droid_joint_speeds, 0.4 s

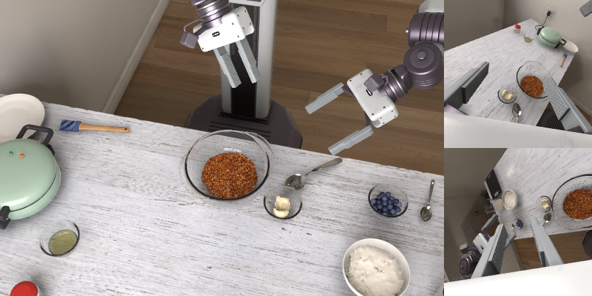R joints 140 -3 -127 72 -23 33 31, 617 159 1213, 40 50 -76, -13 -79 -59, 42. L joints -49 116 47 83 -20 46 85, 622 325 1123, 47 -74 -48, -84 -54 0, 104. Torso joints 669. Camera 1274 301 1923, -56 -17 -81, -25 97 -3

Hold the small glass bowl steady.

[-0.01, 0.01, 0.00, 0.03, 0.00, -0.03, 0.00, 0.59, -0.02, -0.01, 0.01, 0.01, 0.00, -0.01, -0.02, 0.00, -0.090]
